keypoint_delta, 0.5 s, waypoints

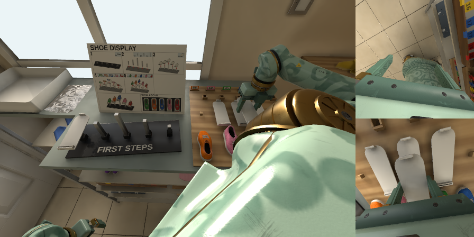R 293 399 397, 1 100 2, 100 -1 1, 57. L -322 638 -23, 0 100 0, 65 0 76, 110. Base. Head -50 49. Camera 1299, 0 76 65, 100 0 0

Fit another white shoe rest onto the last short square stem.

R311481466507500497488501502 B500500500
